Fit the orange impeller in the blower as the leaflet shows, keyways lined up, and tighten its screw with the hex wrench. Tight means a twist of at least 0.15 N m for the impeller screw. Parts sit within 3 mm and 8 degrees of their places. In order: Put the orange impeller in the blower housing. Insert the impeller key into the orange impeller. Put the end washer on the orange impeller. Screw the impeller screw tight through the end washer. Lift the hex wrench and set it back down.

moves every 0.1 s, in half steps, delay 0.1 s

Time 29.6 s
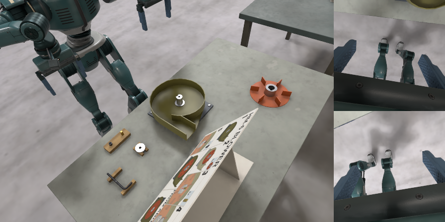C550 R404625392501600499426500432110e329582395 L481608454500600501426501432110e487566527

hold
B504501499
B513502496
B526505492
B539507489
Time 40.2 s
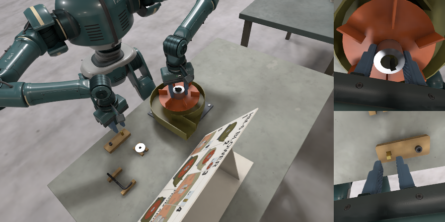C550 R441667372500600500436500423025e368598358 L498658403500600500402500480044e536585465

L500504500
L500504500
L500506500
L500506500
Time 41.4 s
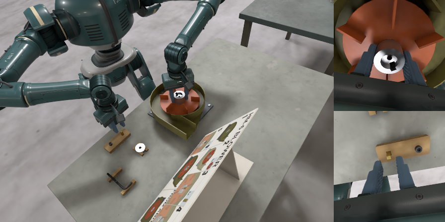C550 R441667372500600500436500423025e368598358 L499664403500600500402500480044e536589464

L500506500
L500506500
L500504500
hold
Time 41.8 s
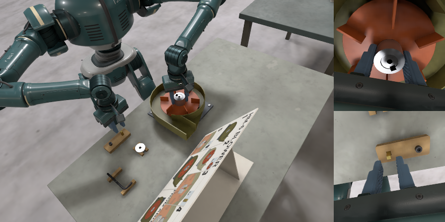C550 R441667372500600500436500423025e368598358 L499667403500600500402500479044e536590464

L500494500
hold
hold
hold
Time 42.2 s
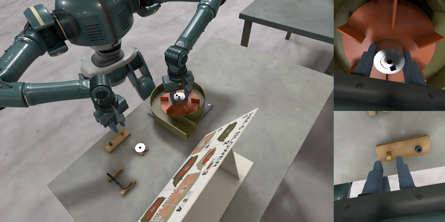C550 R441667372500600500436500423025e368598358 L499667403500600500402500480044e536590464

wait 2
R500506500 L499494502500498500500
R500514500 L499494502500496500500
R499524502500502500500 L499494502500496500500
R500528503 L500500500500498500515
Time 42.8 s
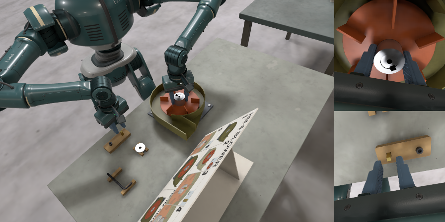C550 R441670372500600500436500423025e368600358 L498667403500600500403500477044e536590464

R502526501500502500500
R502518501 L499502502
R500510500
R500504500500500500475 L499498502
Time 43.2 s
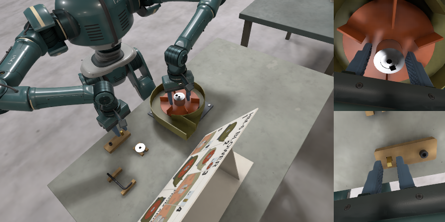C550 R441674372500600500435500424025e369602358 L498667403500600500403500477059e536590464

L500482500
L502462501
R500498500 L508436512
L521418528
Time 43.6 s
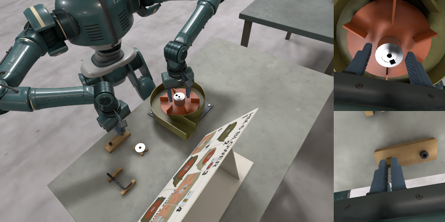C550 R441674372500600500435500424007e369602358 L499659404500600500403500477059e537586466

L542436555
L561466581
L570482594e532494612
L571486597
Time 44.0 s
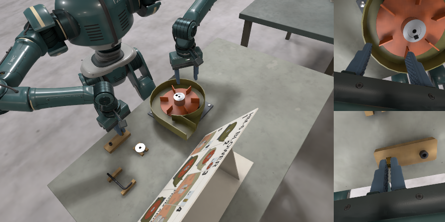C550 R441674372500600500435500424007e369602358 L509649417500600499403500477059e542583480

L569486595
L571488597
L572488595
L570488594
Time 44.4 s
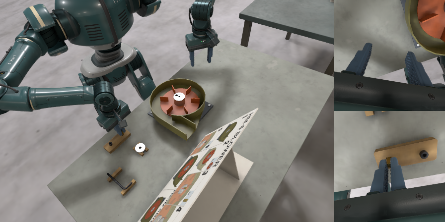C550 R441674372500600500435500424007e369602358 L524646437499600499403499477059e546585506

L570486594
L566488590503500497500
L549492569
L533494542
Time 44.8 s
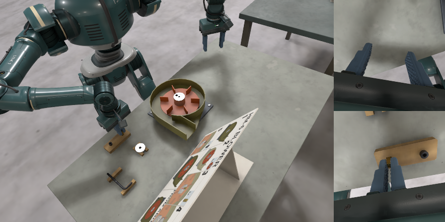C550 R441674372500600500435500424007e369602358 L539643458500600499403500478059e541593533

L516498518
hold
L502500501
hold
L500500500
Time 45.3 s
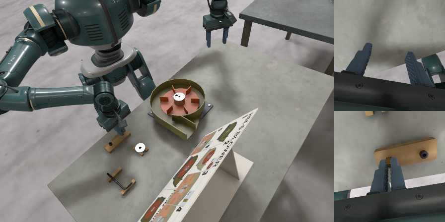C550 R441674372500600500435500424007e369602358 L541643460501600500403500478059e540594535

R500492500
R500482500
R507462504
R518444510
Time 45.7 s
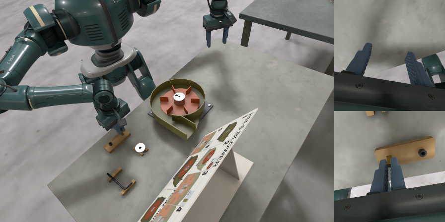C550 R442670372500600500435500424007e369600358 L541643460501600500403501478059e540594535

R539428519
R558416530
R572418538
R581430543500498500500e588460510
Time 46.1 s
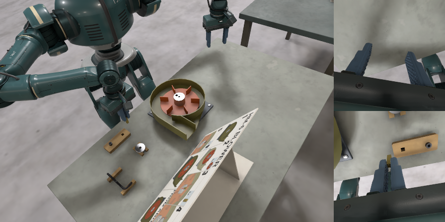C550 R451655377500600500435500424007e376595358 L541643460501600500403501478059e540594535

R591452546
R599474550500498500500
R603488554
R601498554498498499500
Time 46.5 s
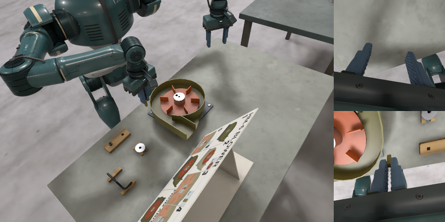C550 R471646388499600500436500423007e398589362 L541643460501600500403501478059e540594535

R590506548
R573510537
R548512524
R522512511
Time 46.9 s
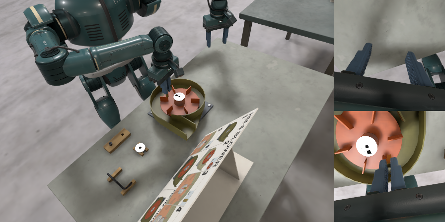C550 R490647398499600500437499423007e420590372 L541643460501600500403501478059e540594535

R506508502
hold
hold
R520506519
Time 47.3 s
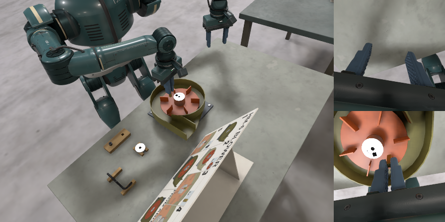C550 R491648398500600500437500423007e420590372 L541643460501600500403501478059e540594535

R538510539501500498500
R530514533
R513514513
R502510501
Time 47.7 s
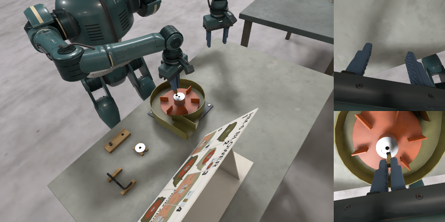C550 R496651404500600500437500423007e426592376 L541643460501600500403500478059e540594535

hold
hold
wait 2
R500504500
R500508500499500502500
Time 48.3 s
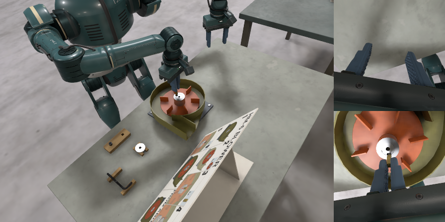C550 R496652404501600500437501423007e426593376 L541643460501600500403501478059e540594535

R500510500
R500510500
R500510500
R499510502
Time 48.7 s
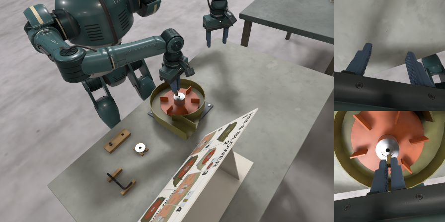C550 R496653404500600500437500423007e427593377 L541643460501600500403501478059e540594535

R497510500
R498510499
R500510500
R500510500
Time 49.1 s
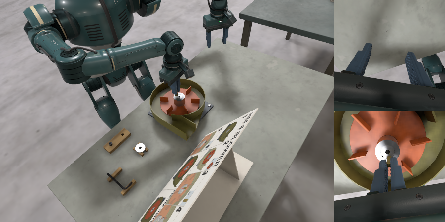C550 R496656404500600500437500423007e427595376 L541643460501600500403501478059e540594535

R500510500
R500510500
R500510500
R498510499
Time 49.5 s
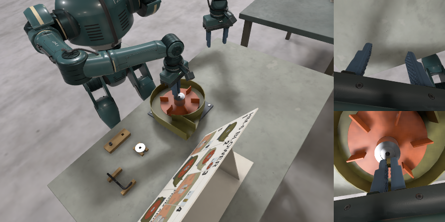C550 R496658404500600500437500423007e427596377 L541643460501600500403501478059e540594535

R498510499
R500510500
hold
hold
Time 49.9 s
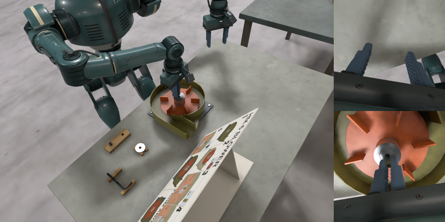C550 R496660404500600500437500423007e427597376 L541643460501600500403501478059e540594535

hold
R498500499500500500510
hold
R500500500
R500500503
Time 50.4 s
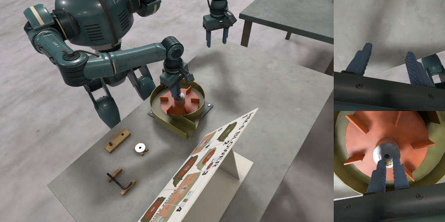C550 R496660403500600500437500423017e427597376 L541643460501600500403501478059e540594535

R500498503
R500488500
R495478493500500500509
R474476466
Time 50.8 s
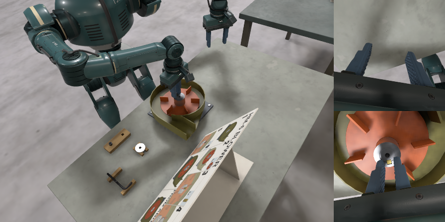C550 R496658404500600500437500423017e426595376 L541643460501600500403501478059e540594535

R449480433500500500517e443480459
R431490410
R423498401502500501515
R422500397
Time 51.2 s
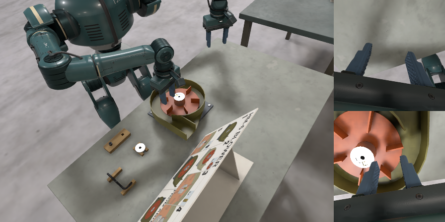C550 R484655388500600500437500423042e410593366 L541643460500600500403500478059e540594535

R423504398500500500510
R423522401
R430542409
R444566426
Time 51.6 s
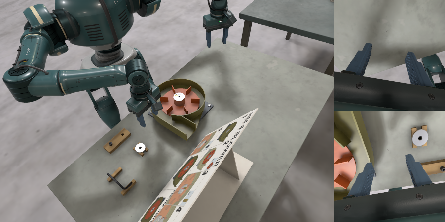C550 R467658366501600500437500423056e391596359 L541643460501600500403500478059e540594535

R461578447
R477564471
R493536489
R500514500
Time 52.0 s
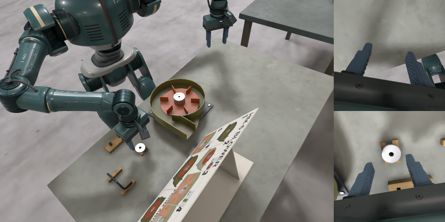C550 R460671356500600500437500423056e386601359 L541643460501600500403501478059e540594535

hold
hold
R500500500
R500502500
R501512498502500501500
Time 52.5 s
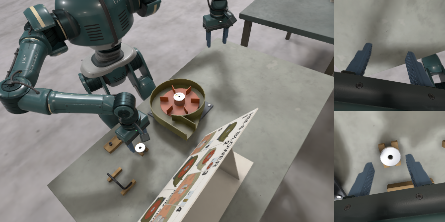C550 R460673356500600500437500423056e386602359 L541643460501600500403501478059e540594535

R501522496
R501526496
R500526497
R498516499
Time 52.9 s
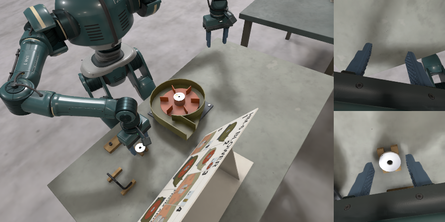C550 R460677356499600500437500423056e387604359 L541643460501600500403501478059e540594535

hold
hold
R500500500500500500460
R500500500500500500460
